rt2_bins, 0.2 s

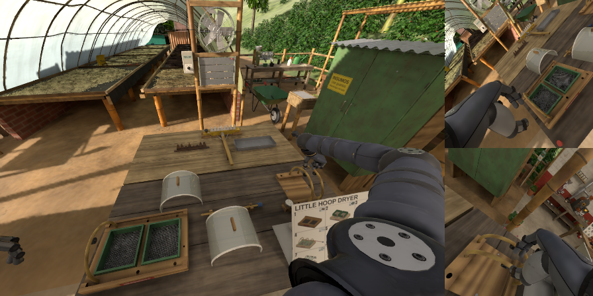R 394 -714 202, 0 0 -100, -31 -95 1, 24, tips 15 27 124, 23 66 126, 6 66 125, -10 40 66, -21 39 59. L 419 330 378, 0 0 -100, -82 58 0, 29, tips 15 -25 124, 24 -69 125, 6 -69 125, -10 -40 66, -22 -39 60. Base. Head -28 38. Camera 125 -41 775, 69 -37 -62, -48 -88 0

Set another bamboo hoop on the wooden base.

0 127 129 115 128 128 128 192 128 128 128 128 128 128 128 128 128 128 128 128 128 128 128 128 128 128 128 128 128 179 128 128 128 128 128 128 128 128 128 128 128 128 128 128 128 128 128 128 128 128
